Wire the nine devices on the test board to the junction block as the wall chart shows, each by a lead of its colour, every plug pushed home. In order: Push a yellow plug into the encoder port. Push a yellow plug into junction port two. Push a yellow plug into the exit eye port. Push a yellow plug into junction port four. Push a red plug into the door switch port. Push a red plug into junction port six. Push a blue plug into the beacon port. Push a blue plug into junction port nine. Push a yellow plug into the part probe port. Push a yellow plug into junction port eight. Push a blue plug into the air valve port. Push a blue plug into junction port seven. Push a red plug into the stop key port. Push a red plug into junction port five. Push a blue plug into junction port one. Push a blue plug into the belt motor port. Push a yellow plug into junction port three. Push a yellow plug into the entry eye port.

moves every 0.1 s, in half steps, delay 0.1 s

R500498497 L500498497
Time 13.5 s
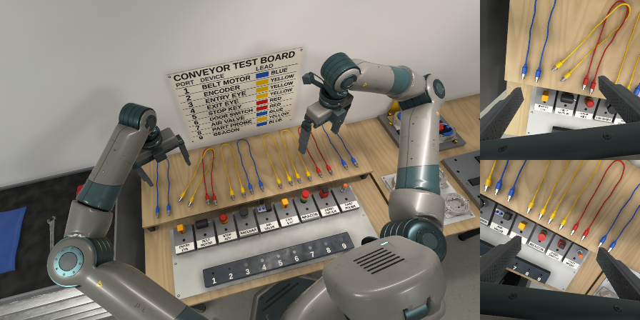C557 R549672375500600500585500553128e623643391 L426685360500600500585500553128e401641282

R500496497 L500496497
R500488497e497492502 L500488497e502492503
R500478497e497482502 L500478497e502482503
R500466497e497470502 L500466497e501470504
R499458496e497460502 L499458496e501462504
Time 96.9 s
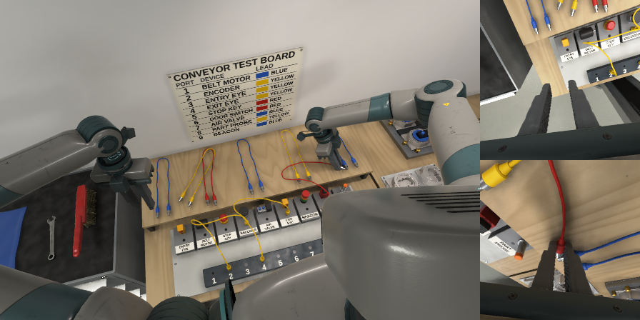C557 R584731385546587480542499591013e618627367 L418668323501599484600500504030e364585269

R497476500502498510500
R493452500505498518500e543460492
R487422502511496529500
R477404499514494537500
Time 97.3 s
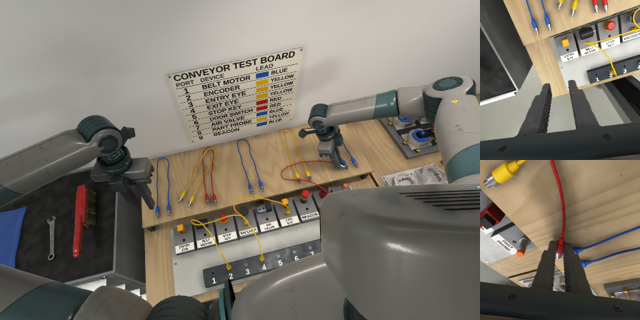C557 R582727386540590482541500591013e621625366 L418668323501599483600500504030e364585269

R467390498517494545500
R457382498520494549500
R451378496521494554500e604446442
R446378489521492558500e601454435
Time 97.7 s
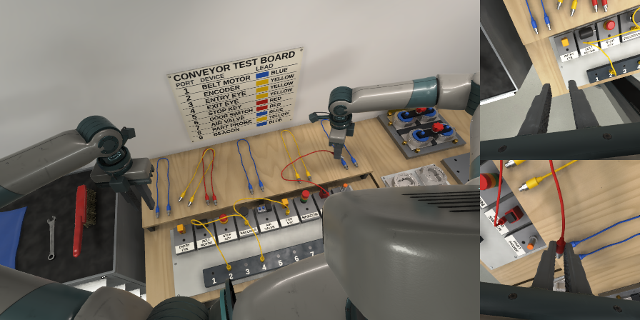C557 R575705386511599496537500593013e642611357 L418668323501599484600500504030e364585269

R443386481520492559500
R442398472520492559500
R439420462520494559500
R440442452521494561500
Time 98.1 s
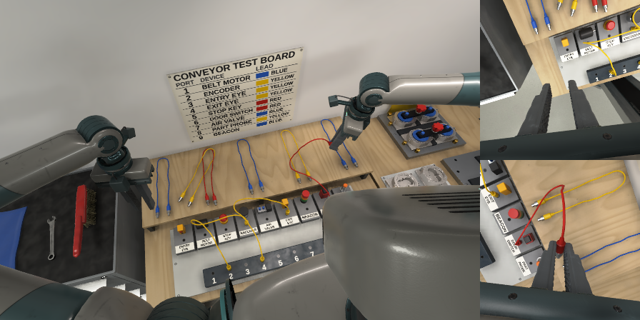C557 R566689383481598507533500594013e655607348 L418668323501599484600500504030e364585269

R440466442519496562500
R441484436519498562500
R442502431519500562500
R446512426520502559500
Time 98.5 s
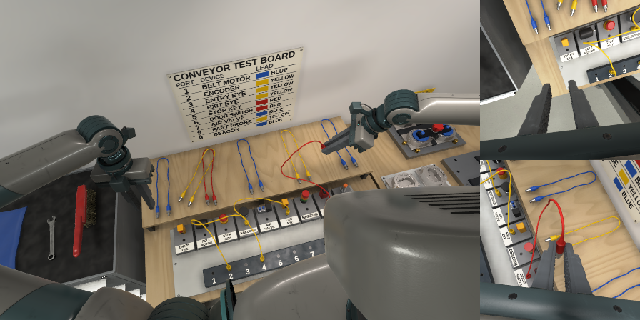C557 R554683372444580519531500595013e671613330 L418668323501599484600500504030e364585269

R454520430516504550500
R461522437511504541500
R467524445511504534500
R472524449511506529500e508550470
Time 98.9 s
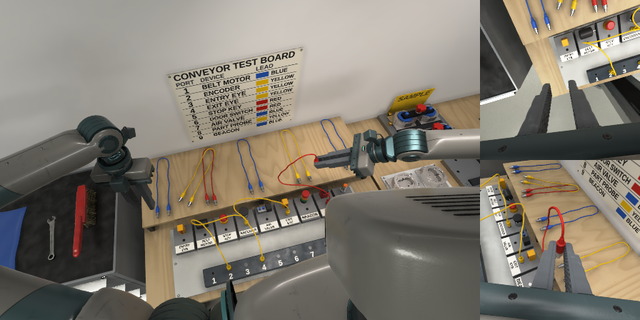C557 R548686362427563526533500594013e675619322 L418667323501599484600500504030e364585269

R476524451508508526500e504558468
R478524454509508523500e502562467
R478524454508508521500e500572461
R479526456509510520500e497576458
